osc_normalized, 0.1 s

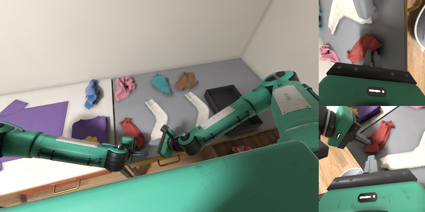R 370 -33 870, 39 66 -64, 87 -50 1, 0. L 402 58 829, 52 -24 -82, -75 33 -57, 6. Base. Head -12 54. Camera 126 -16 1512, 57 -12 -81, -21 -98 0

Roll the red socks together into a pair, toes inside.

[0.000, 0.000, 0.000, 0.000, 0.000, 0.000, 1.00, 0.006, -0.006, 0.016, 0.033, 0.076, 0.029, 0.91, 0.000, 0.000, 0.000, 0.000, 0.000]
